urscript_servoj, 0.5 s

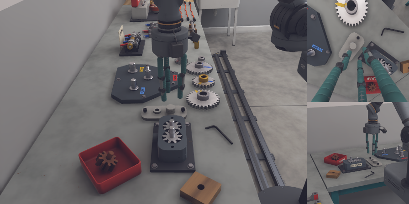R joints 10 -19 28 106 -14 54 -81, 569 37 98, 0 1 -100, -97 24 0, 43. Torso joints 793. Camera 569 751 520, 6 -84 -54, -100 -4 -5
servoj([0.1660, -0.3394, 0.4863, 1.8419, -0.2439, 0.9446, -1.4145])
rq_move(169)
set_torso([0.793])

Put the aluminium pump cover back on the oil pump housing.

servoj([0.1745, -0.2831, 0.5466, 1.8915, -0.2096, 0.8169, -1.1513])
